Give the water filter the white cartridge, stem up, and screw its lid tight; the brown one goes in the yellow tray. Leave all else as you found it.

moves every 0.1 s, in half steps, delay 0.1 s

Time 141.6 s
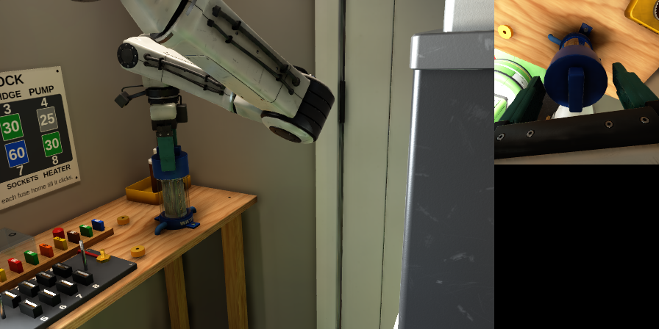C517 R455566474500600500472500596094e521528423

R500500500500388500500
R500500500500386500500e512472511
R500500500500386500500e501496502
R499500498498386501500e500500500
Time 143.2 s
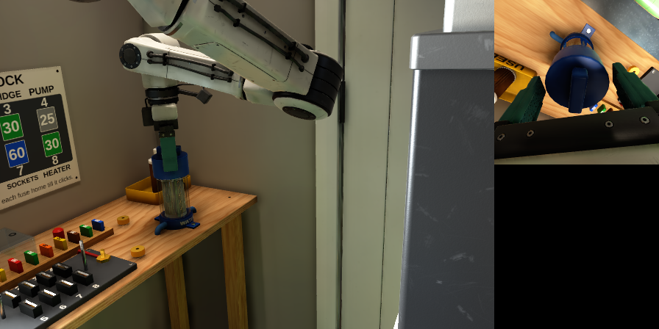C517 R455566474500600500541500409094e524522425

R500500500500386500500e500498500
R500500500500384500500e500502500
R500500500500384500500e501496502
R500500500500386500500e499504498
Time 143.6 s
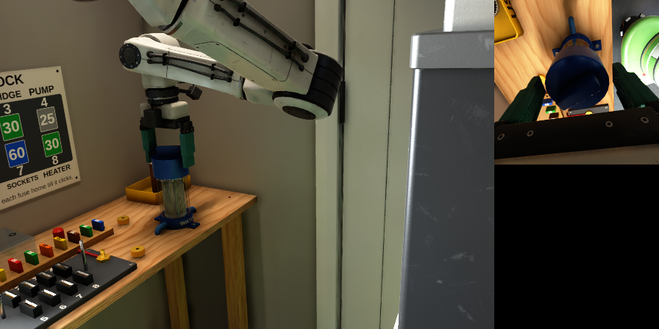C517 R455567474500600500595500468094e524522426

R500498500500386500500e500500500
R500500500500386500500e502500499
R502500499500386500500e500502497
R500500500500390500500e503496500
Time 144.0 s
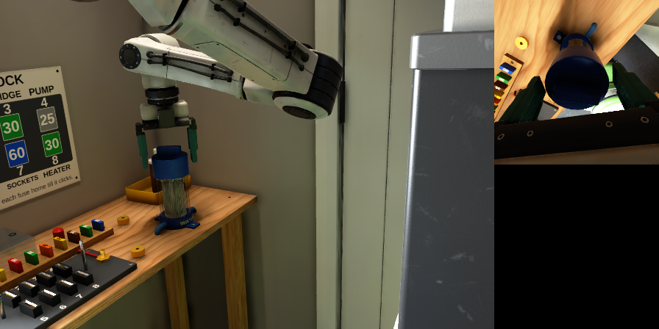C517 R455567474500600500588500547094e524522425

R500500500500408500500
R500500500500432500500
R500498500500462500500
R500500500
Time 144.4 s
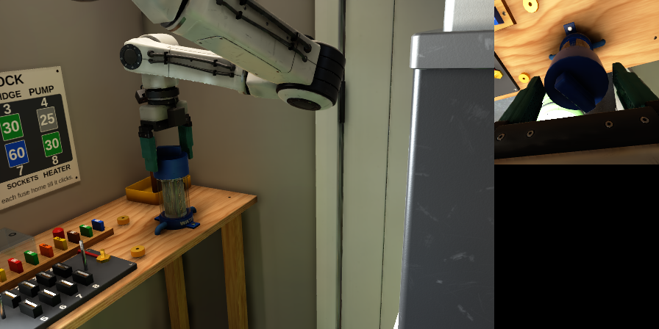C517 R455567474500600500554500584094e526517427

hold
R502500499500502500460
R500498500500500500460
R500498500500500500460
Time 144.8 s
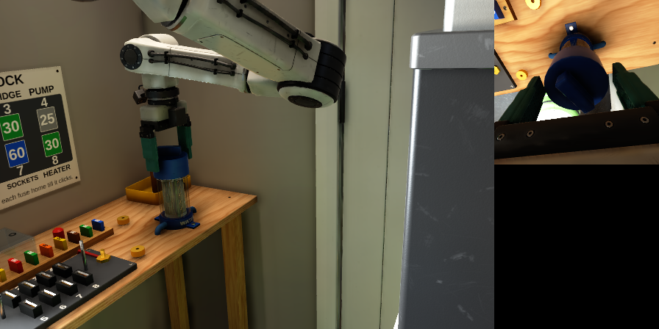C517 R455567474500600500553500585094e526517427

R500500500
R500500500500500500460
R500500500500500500460
R500500500500500500490
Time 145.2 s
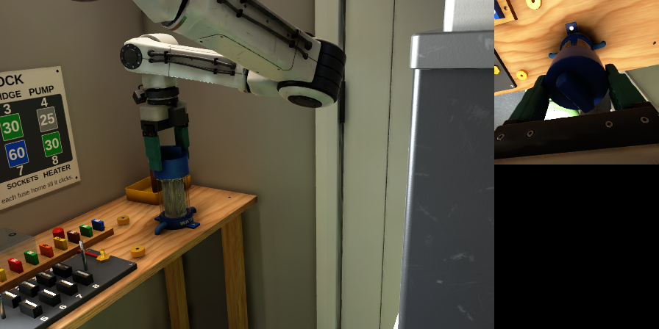C517 R455567474500600500553500585076e526517427

R500500500500500500490
R500500500500506500490
R500500500500528500500
R500500500500554500500e487532488
R500500500500584500500
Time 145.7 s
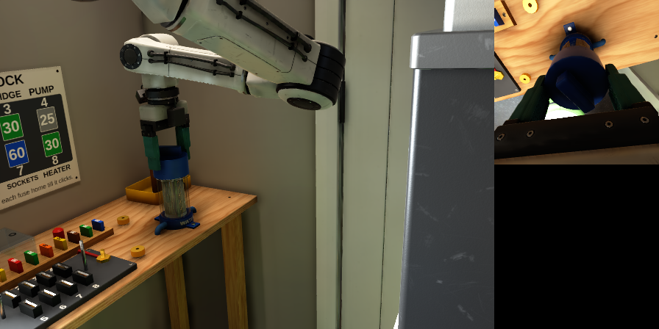C517 R455567474500600500568500573076e525520426

R500500500500604500500
R500500500500612500500e470556481
R500500500500614500500e472548482
R500500500500614500500e487524490
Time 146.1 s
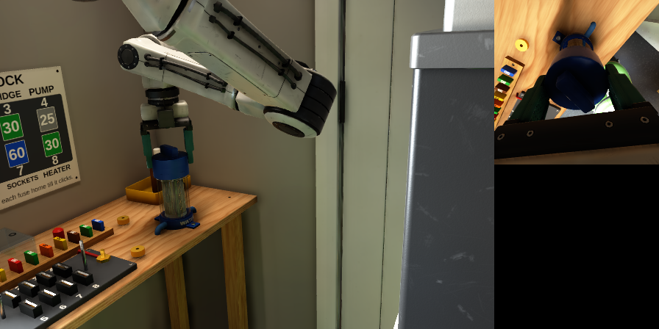C517 R455567474500600500600500504076e519531422

R500500500500614500500e500500500
R500500500500616500500e500502500
R500500500500616500500e499504498
R500500500500614500500e501498502
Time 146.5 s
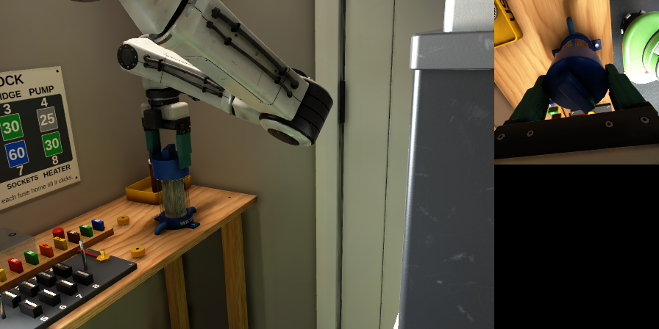C517 R455567474500600500571500430076e519532422

R500500500500614500500e500500500
R500500500500614500500e496502498
R500500500500616500500e500498500
R500500500500616500500e505490503
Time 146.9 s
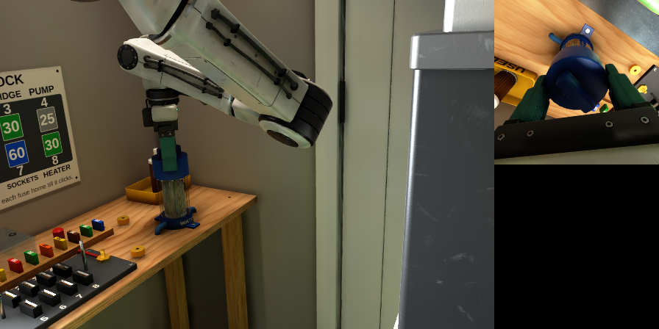C517 R455567474500600500497500400076e519531421

R498500501500614500500e498502501
R498500501500614500500e497504500
R498500501500616500500e501496502
R498500501500616500500e497502500
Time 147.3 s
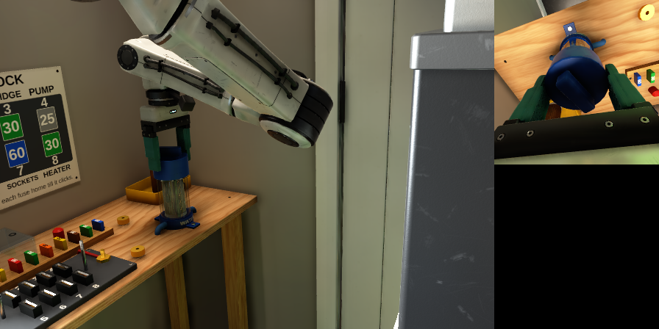C517 R455567474500600500418500442076e519531421

R498500501500614500500e497504500
R498500501500614500500e503498503
R498500501500614500500e498502501
R500500500500616500500e497502500
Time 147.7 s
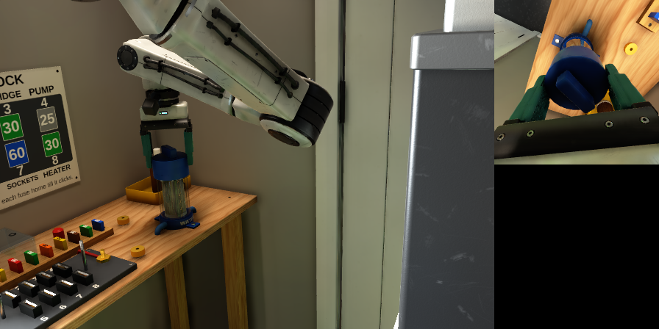C517 R455567474500600500400500510076e519532421

R500500500500616500500e501498502
R500500500500614500500e503494503
R500500500500614500500e498500501
R500500500500616500500e499500498
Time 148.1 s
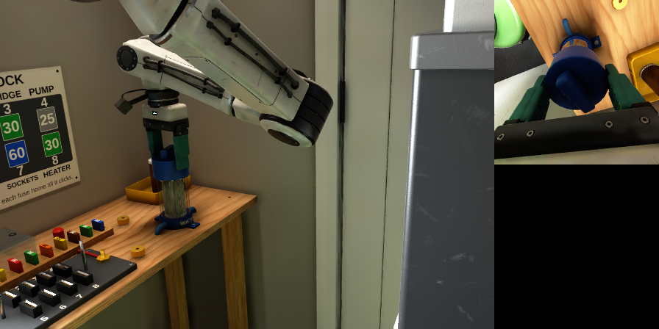C517 R455567474500600500439500580076e519531422

R500500500500610500500e492510497
R500500500500592500500
R500500500500568500500
R500500500500538500500
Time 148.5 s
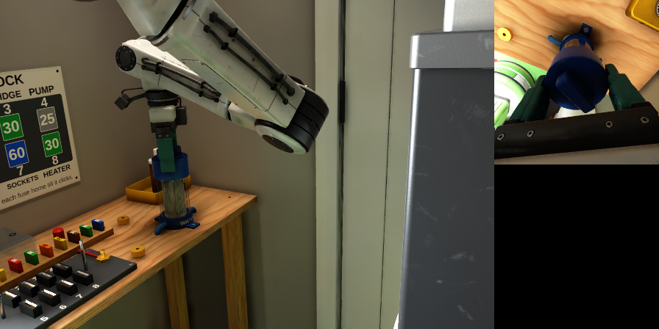C517 R455567474500600500505500600076e516535420

hold
hold
R500500500500500500518
hold
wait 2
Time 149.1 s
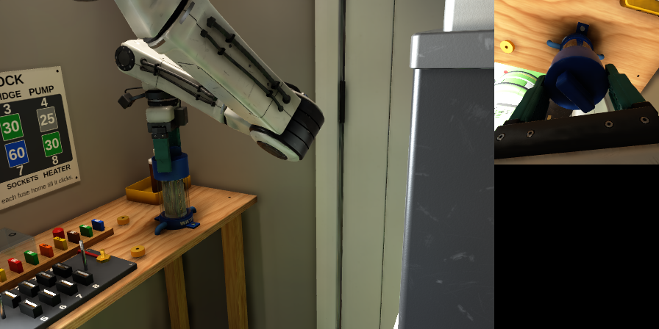C517 R455567474500600500507500600076e515536420

hold
hold
hold
R500500500500484500500
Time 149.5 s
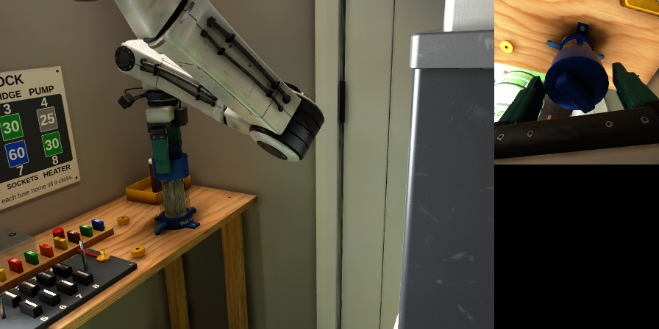C517 R455567474500600500507500600094e515536420

R500500500500460500500e521476509
R500498500500430500500
R500498500500404500500
R500500500500390500500
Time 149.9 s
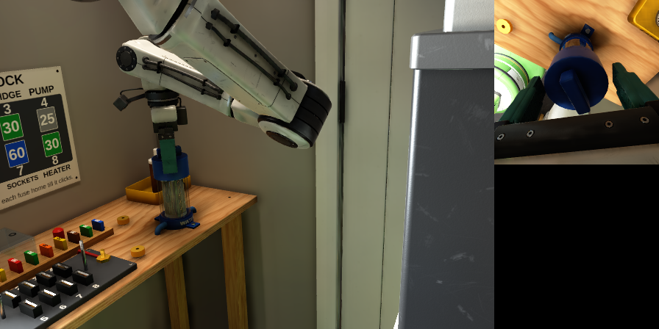C517 R455567474500600500462500593094e520530423

R502500499498386501500
R500498500498386501500e518468511
R500498500500386500500e510482505
R500500500500386500500e503496500
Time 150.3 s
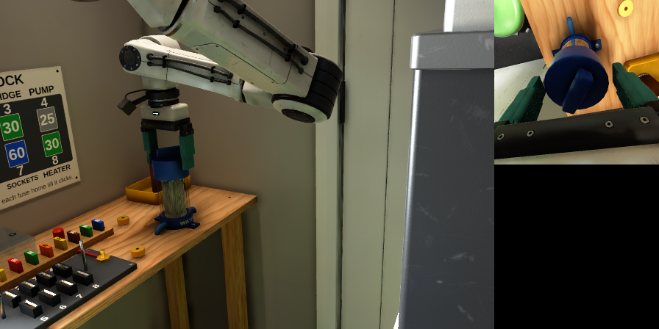C517 R455567474500600500407500536094e524522425

R500500500500386500500e500500500
R500500500500386500500e501498502
R500498500500386500500e500502500
R500498500500384500500e496508498
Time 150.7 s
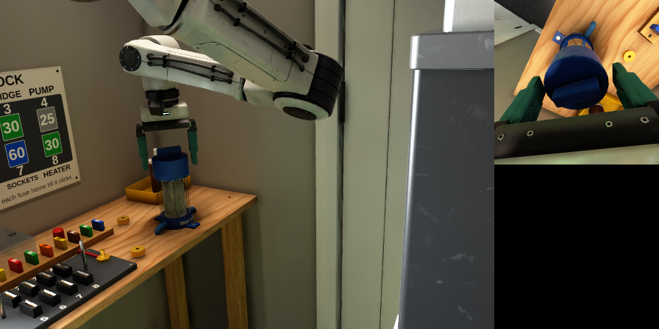C517 R455567474500600500410500457094e524522425

R500500500500384500500e499502498
R500500500500386500500e499504498
R502500499500386500500e501496502
R500500500500386500500e498500501
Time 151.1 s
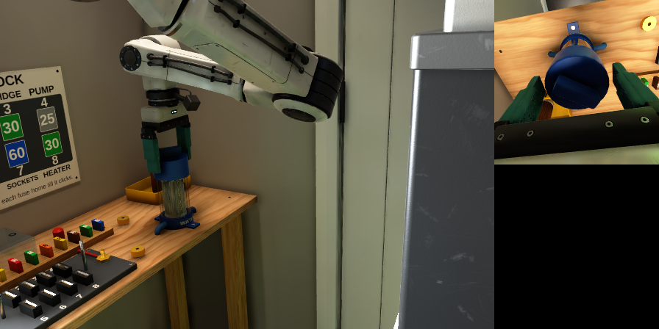C517 R455567474500600500471500404094e524523425

R500498500500386500500e498500501
R500500500500384500500e500496503
R500500500500384500500e500500500
R500500500500386500500e501496502
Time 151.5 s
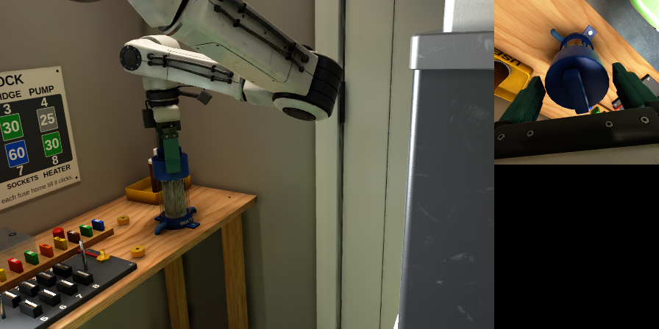C517 R455567474500600500550500414094e524522425

R500500500500386500500e500500500
R500498500502386499500e500500500
R500498500500386500500e499504498
R500500500500384500500e497506497
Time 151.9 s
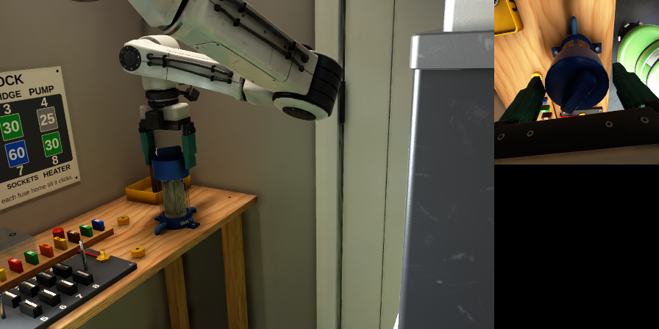C517 R455567474500600500597500478094e524522425

R500500500500384500500e499506496
R500500500500386500500e503496500
R500500500500386500500e511480507
R500500500500398500500e504492502
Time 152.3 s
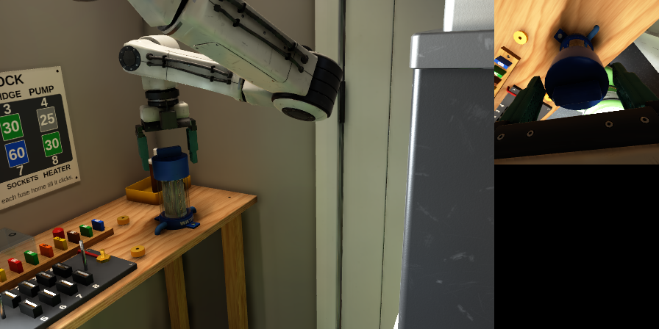C517 R455568474500600500583500556094e525521426

R502498499500418500500
R500498500500448500500e504494502
R500500500500476500500
R499500498
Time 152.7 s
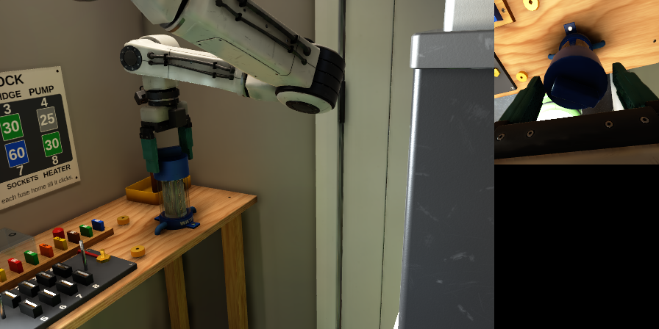C517 R455567474500600500553500585094e525520426

R500500500500500500460
R500500500500502500460
R500500500500502500460
hold
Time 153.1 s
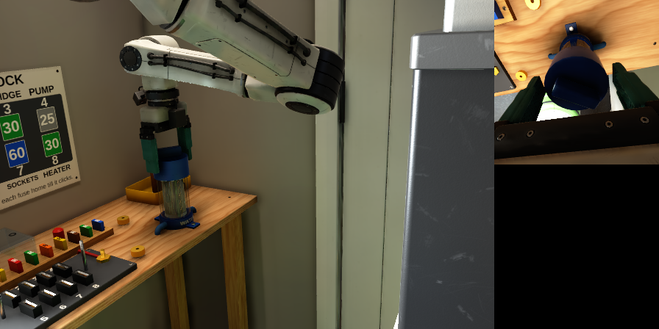C517 R455567474500600500553500585094e525520426

hold
R500500500500500500460
R500500500500500500460
R500500500500500500490
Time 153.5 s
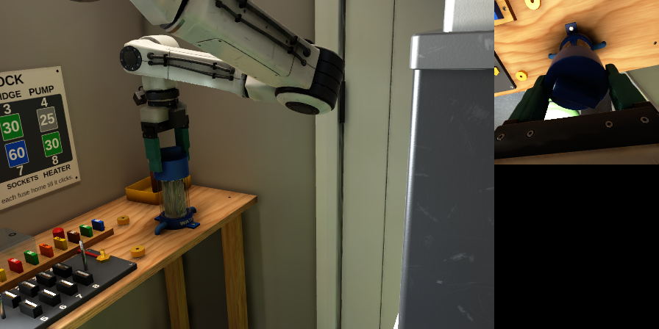C517 R455567474500600500553500585077e525520426

R500500500500500500490
R500500500500516500490
R500500500500540500500
R500500500500570500500
R500500500500594500500e477546483
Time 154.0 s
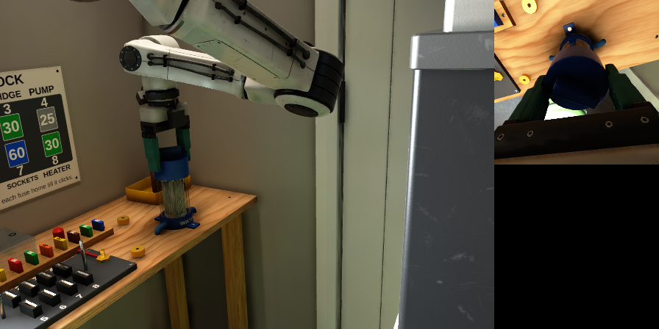C517 R455567474500600500568500573077e524523425

R500500500500608500500
R500500500500614500500e476540484
R500500500500616500500e482528489
R500500500500616500500e495510497
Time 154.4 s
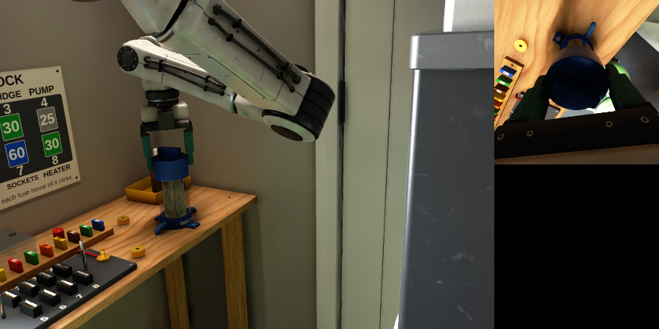C517 R455568474500600500600500504077e519531422

R500500500500614500500e501498502
R500500500500614500500e503496500
R500500500500614500500e503498500
R500500500500614500500e500502500
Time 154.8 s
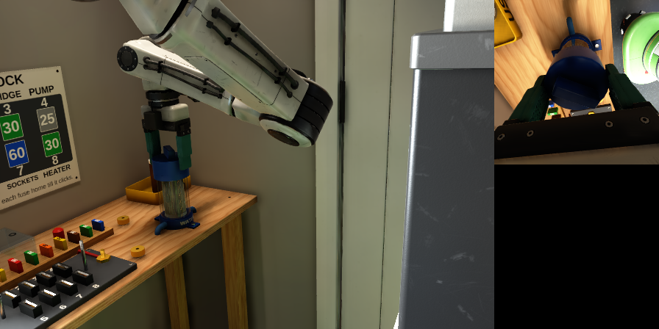C517 R455568474500600500571500430077e519531422

R500500500500614500500e497504500
R500500500500616500500e499500498
R500500500500616500500e500500500
R500500500500616500500e497502500
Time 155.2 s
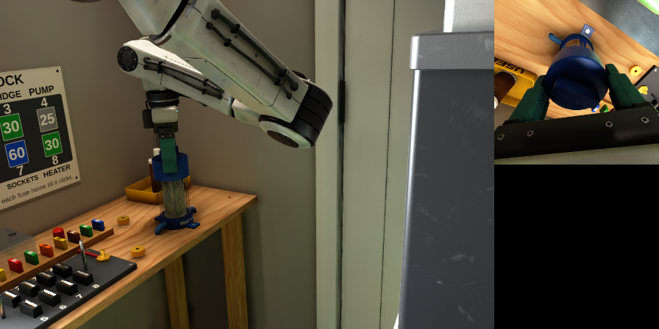C517 R455568474500600500497500400077e519532421

R500500500500614500500e498500501
R498500501500614500500e503492503
R498500501500614500500e498502501
R498500501500616500500e497506500
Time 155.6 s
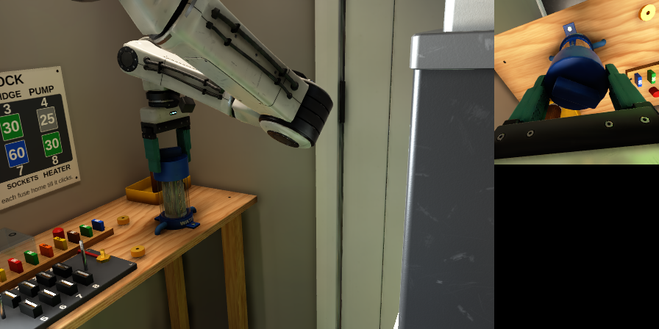C517 R455568474500600500425500434077e519532421

R500500500500616500500e501498502
R500500500500614500500e503492503
R500500500500614500500e497502500
R500500500500616500500e497502500
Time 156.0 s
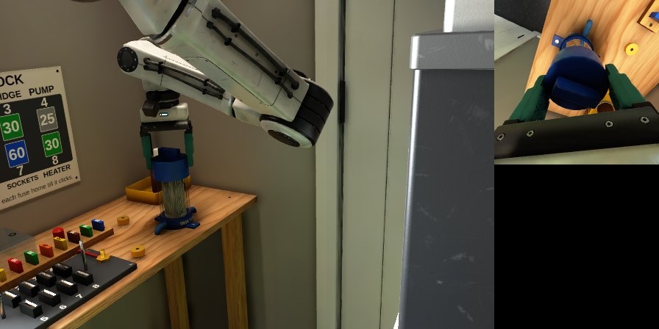C517 R455568474500600500400500510077e519532421

R500500500500616500500e500498503
R500500500500614500500e497504500
R500500500500614500500e497504500
R500500500500614500500e488514495
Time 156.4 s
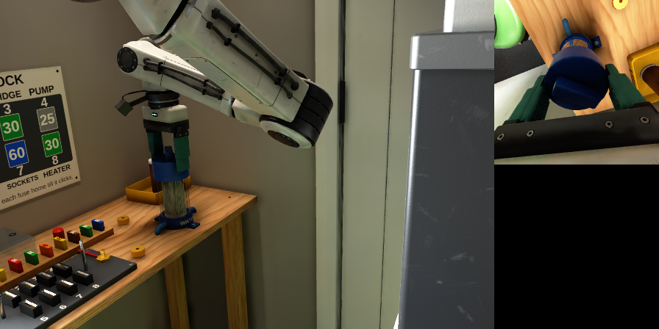C517 R455568474500600500440500580077e518532421

R500500500500602500500e492508497
R500500500500582500500e496506498
R500500500500554500500
hold
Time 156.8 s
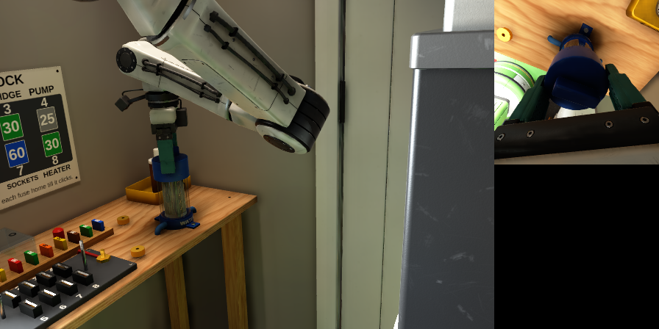C517 R455568474500600500502500600077e517534420

hold
R500500500500500500517
hold
hold
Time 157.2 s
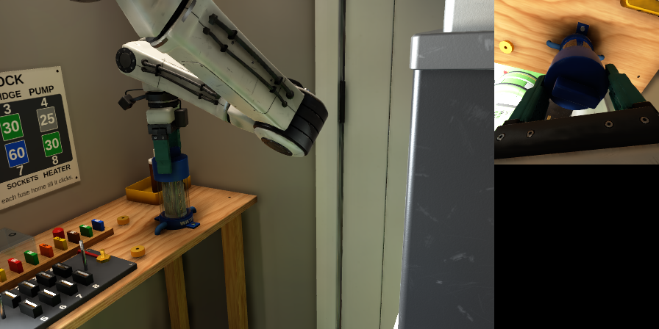C517 R455568474500600500507500600077e517535420

hold
hold
hold
hold
R500498500500486500500
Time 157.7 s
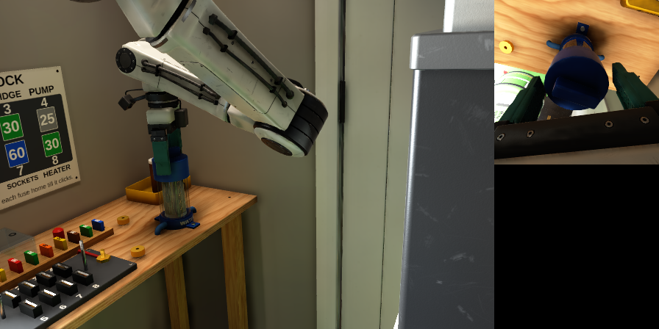C517 R455568474500600500507500600094e517535420

R500498500500464500500
R500500500500436500500e524464513
R500500500500412500500
R501498502500398500500
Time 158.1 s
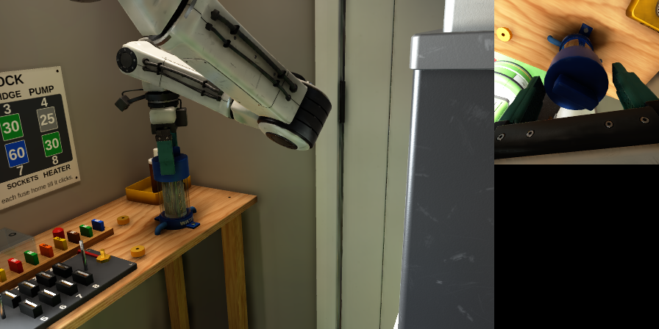C517 R455568474500600500475500597094e521528423

R500498500500394500500
R502500499500394500500e512476508
R500500497500394500500e502500499
R499500498498394501500e499502498
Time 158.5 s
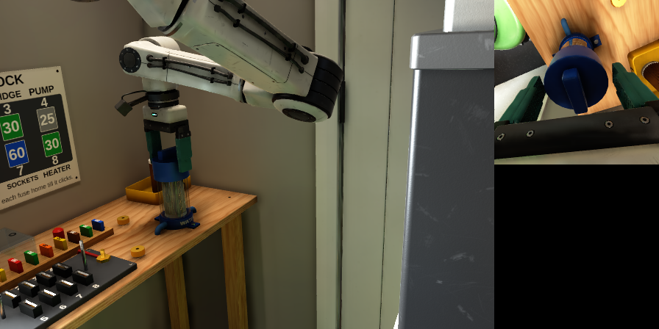C517 R455568474500600500415500553094e524523424

R500498500500396500500e496504498
R501498502500396500500e498500501
R500500500500394500500e497504500
R501500502500394500500e504492505
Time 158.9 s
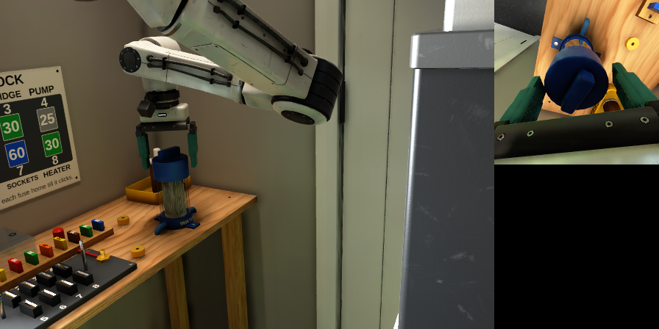C517 R455568474500600500402500481094e524523424

R500500500500394500500e501496502
R500500500500394500500e498500501
R499500498500394500500e498500501
R500498500500406500500e498500501
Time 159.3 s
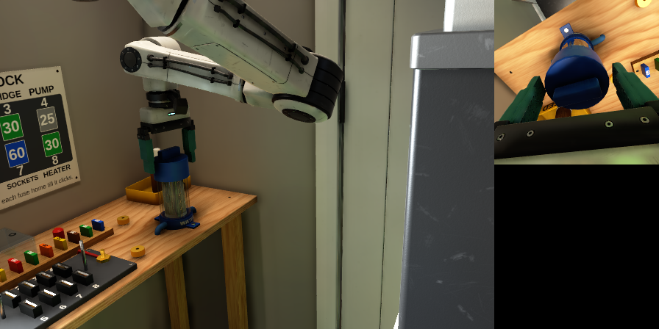C517 R455568474500600500442500418094e524523425

R500498500500424500500e496506498
R500500500500452500500
hold
R500500500500496500500
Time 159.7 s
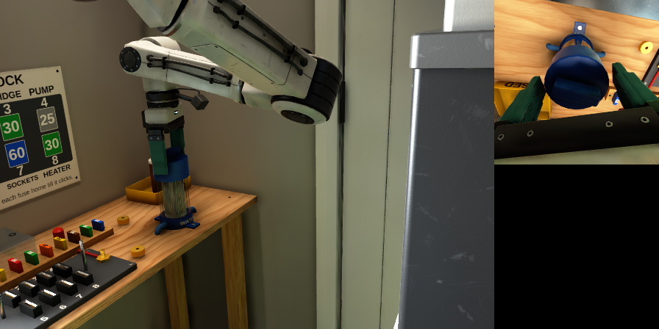C517 R455568474500600500485500401094e524523425

R500500500500500500460
R500498500500500500460
R500498500500500500460
hold
R500500500500500500460
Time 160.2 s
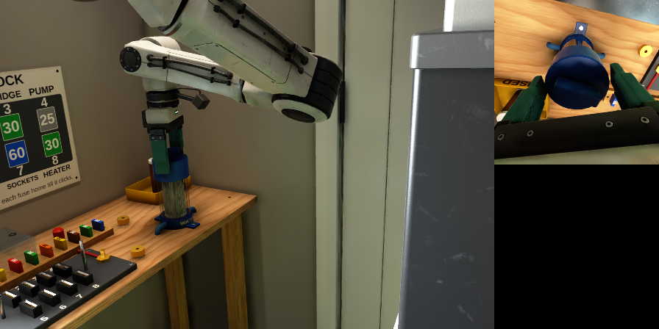C517 R455568474500600500486499401080e524523425

R501500502502500499460
R500500500502500499490
R500500500500516500490
R500500500501540502490
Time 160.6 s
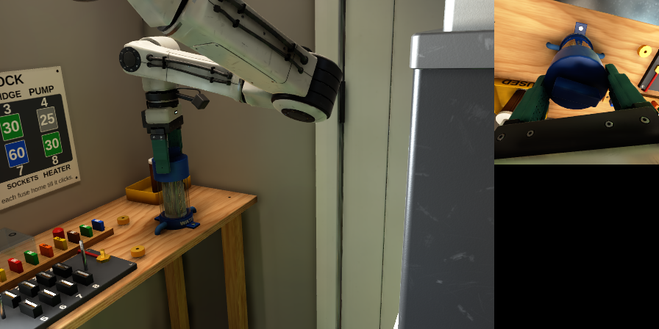C517 R455568474500600499485499401076e523523425

R500500500502570499500
R501500502502594499500
R500500500502608499500e476542484
R500500500502614499500e487524490
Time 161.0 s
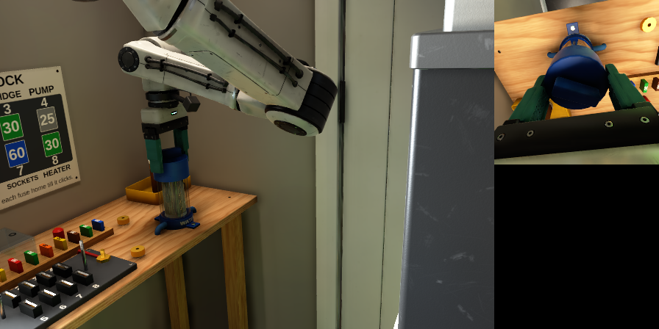C517 R455568474500600499436499423076e519531422

R500500500502614499500e497504497
R500500500502614499500e506492500
R500500500502614499500e502500499
R500500500502614499500e499504498
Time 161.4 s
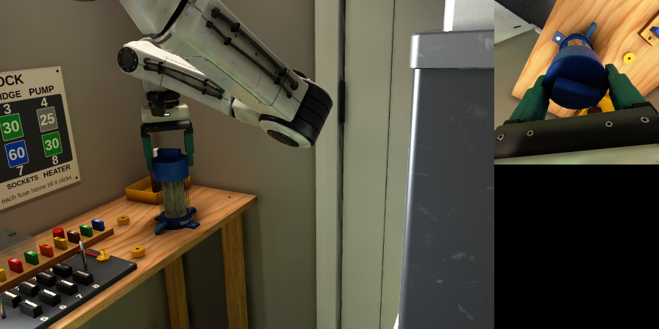C517 R455568474499600499400499494076e519531421

R500500500502614499500e501498502
R500500500502614499500e497502500
R500500500500606500500e498500501
R500500500500592500500e504492505
